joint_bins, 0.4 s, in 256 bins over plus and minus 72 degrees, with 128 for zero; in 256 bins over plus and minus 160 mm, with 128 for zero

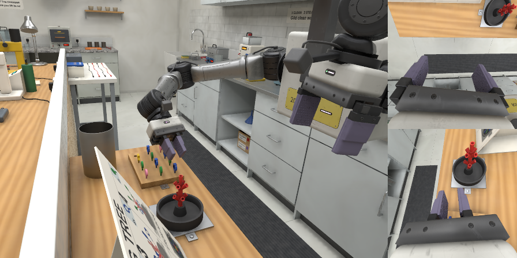R joints 75 44 -87 102 -56 49 -61, 490 -69 965, -15 80 -58, 98 19 0, 24. L joints 102 68 -74 128 -75 101 54, 388 296 1159, 16 -7 -99, -16 -99 4, 94. Torso joints 317. Camera 728 566 1306, -39 -85 -37, -92 40 4

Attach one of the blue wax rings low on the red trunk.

129 137 115 137 103 114 151 65 128 128 128 128 128 128 128 255 128
